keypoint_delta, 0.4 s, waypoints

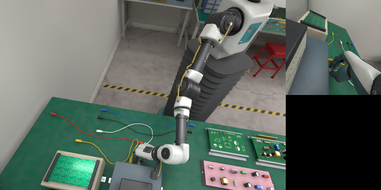R 46 796 203, -10 99 -12, -84 -2 55, 7, tips 11 39 123, 25 58 126, 6 63 127, -10 43 56, -22 42 51. Base. Camera 870, 6 78 62, 100 -8 0

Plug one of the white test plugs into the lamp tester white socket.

R504497485493500505505500499t507519493i497488495m500484493r500500500l500500500
